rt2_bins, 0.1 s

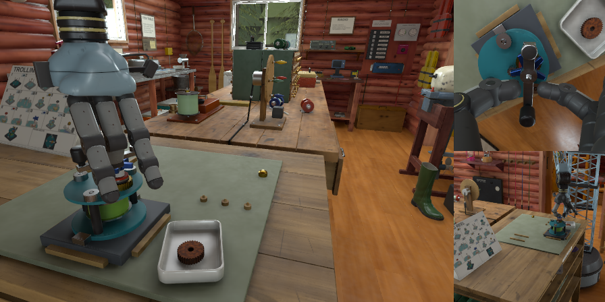R 828 36 1053, 0 -1 -100, -80 60 -1, 20, tips 0 -23 158, 30 112 168, 0 20 160, -30 118 163. Camera 551 377 1223, 21 -91 -35, -97 -23 1

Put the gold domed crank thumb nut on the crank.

0 128 128 135 128 128 128 224 128 128 128 128 129 128 128 128 128 128 128 128
